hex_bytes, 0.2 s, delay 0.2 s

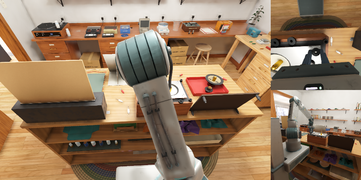R 57 568 526, 0 100 2, -100 0 -9, 28. Base. Head -3 45. Camera 736, 0 71 71, 100 0 0

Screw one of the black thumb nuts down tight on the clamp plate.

7FF80A800800800800994800800800800800
